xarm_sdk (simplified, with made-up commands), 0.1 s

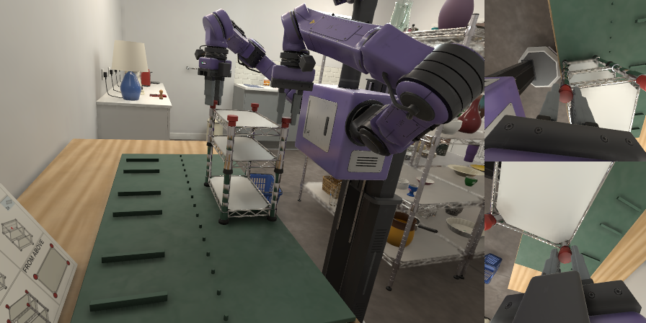R 464 -43 291, 0 0 -100, 75 66 0, 24. L 306 183 289, 0 0 -100, 97 -23 0, 24. Base. Camera 557 860 407, -21 -93 -32, -98 19 10
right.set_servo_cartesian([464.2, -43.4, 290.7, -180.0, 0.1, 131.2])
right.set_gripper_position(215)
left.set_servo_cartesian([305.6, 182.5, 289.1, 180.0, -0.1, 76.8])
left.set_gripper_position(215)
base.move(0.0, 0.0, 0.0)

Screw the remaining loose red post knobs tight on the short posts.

right.set_servo_cartesian([464.4, -43.2, 289.7, -179.9, 0.1, 95.7])
right.set_gripper_position(0)
left.set_servo_cartesian([305.7, 182.6, 288.9, 180.0, -0.1, 41.3])
left.set_gripper_position(1)
